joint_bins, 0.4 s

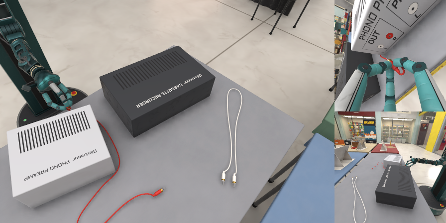R joints 9 -7 100 -72 13 -105, 566 -24 865, 84 7 -54, -54 -1 -84, 5, tips 0 -5 149, 14 8 152, -10 6 151. Torso joints 660. Base. Camera 1224 -157 1563, -40 46 -79, 70 71 6

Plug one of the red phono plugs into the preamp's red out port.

91 132 140 143 36 99 0 128 128 128 128 128 128 128 128 128 128 128 128 128
